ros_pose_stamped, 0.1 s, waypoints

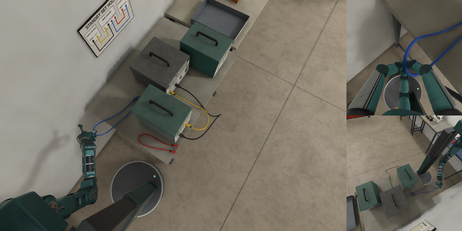R 404 -243 884, 28 -37 -88, -91 -40 -12, 0, tips 0 -6 153, 5 3 152, -6 3 151. Base. Camera -223 -402 2102, 19 -22 -96, -81 -58 -3
pose: {position: {x: 0.4040, y: -0.2432, z: 0.8844}, orientation: {x: 0.806, y: -0.541, z: 0.228, w: 0.078}}
gripper: {position: 0.0000}
thumb: {thumb_x: 0.0000, thumb_y: -0.0056, thumb_z: 0.1526}
index: {index_x: 0.0053, index_y: 0.0031, index_z: 0.1523}
middle: {middle_x: -0.0055, middle_y: 0.0032, middle_z: 0.1511}
base: {forward: 0.0000, left: 0.0000, turn_left: 0.000}

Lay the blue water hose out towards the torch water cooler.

pose: {position: {x: 0.4037, y: -0.2435, z: 0.8932}, orientation: {x: 0.806, y: -0.541, z: 0.228, w: 0.078}}
gripper: {position: 0.0423}
thumb: {thumb_x: 0.0000, thumb_y: 0.0246, thumb_z: 0.1309}
index: {index_x: -0.0297, index_y: -0.0163, index_z: 0.1191}
middle: {middle_x: 0.0261, middle_y: -0.0150, middle_z: 0.1213}
base: {forward: -0.0001, left: 0.0000, turn_left: 0.000}
